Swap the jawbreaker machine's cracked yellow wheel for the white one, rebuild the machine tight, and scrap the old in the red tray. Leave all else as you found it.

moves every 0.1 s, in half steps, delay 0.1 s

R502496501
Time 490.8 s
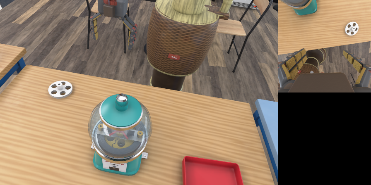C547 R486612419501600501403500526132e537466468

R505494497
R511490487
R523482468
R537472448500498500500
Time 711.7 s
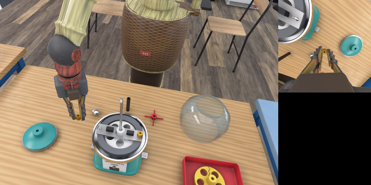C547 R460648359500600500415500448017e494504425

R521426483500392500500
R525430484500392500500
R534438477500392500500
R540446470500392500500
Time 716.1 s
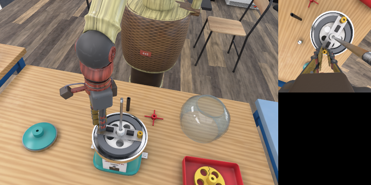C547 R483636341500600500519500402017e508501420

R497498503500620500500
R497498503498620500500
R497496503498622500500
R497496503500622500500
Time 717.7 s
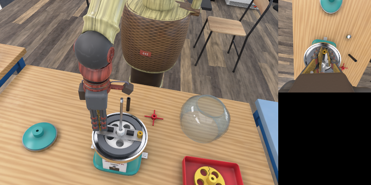C547 R482636341500600501516500599016e508502420

R499496502498620500500
R498496500498620499500
R498498500498620499500
R498498500498618500500
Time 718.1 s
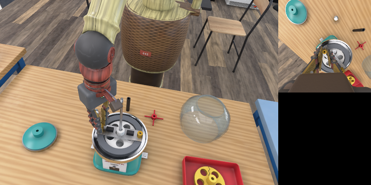C547 R483636341500600500580499560016e507502420

R498498500498604500500
R498498500500584500510
R498498500500550500508
R498496500498520500500
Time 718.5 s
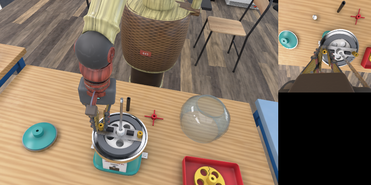C547 R483636341500600501600500494016e507502420

hold
hold
R499498502
hold
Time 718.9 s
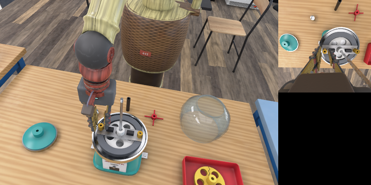C547 R482636340500600500600500492025e507502420

hold
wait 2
R500494502500466500500
R500492502500432500500
R499492502500404502500
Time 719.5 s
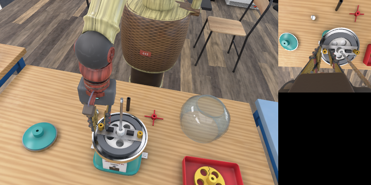C547 R482636341500600500600500501025e507501420

R499494504500390502500
R499496504500382500500
R499496502500380500500
R499496502500380500500
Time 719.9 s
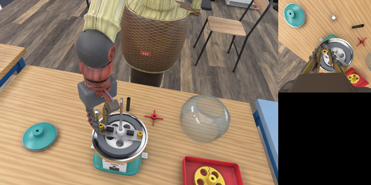C547 R482635341500600500564500577025e508501420

R499496502500380502500
R499496502500380502500
R500496502500380500500
R499496502500380500500
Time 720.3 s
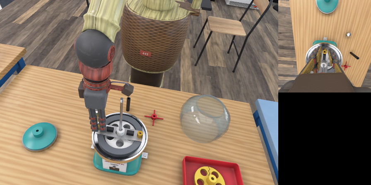C547 R482635341500600500482500598025e508501420

R499498502500380500500
R499498502500380502500
R499496502500380502500
R500496502500380500500
